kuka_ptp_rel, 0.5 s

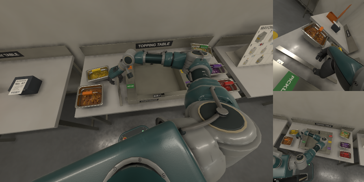R joints 61 44 -80 102 87 -49 -32, 484 -25 65, 1 3 -100, 18 98 3, 32, tips 15 24 124, 24 70 125, 6 70 125, -10 40 66, -21 39 60. Torso joints 702. Base. Camera 111 -27 621, 41 -16 -90, -37 -93 0

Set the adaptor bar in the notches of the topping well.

PTP_REL {A1 -4.46, A2 -1.71, A3 -0.72, A4 -4.86, A5 -0.70, A6 3.44, A7 -4.82}
GRIP(32.3)
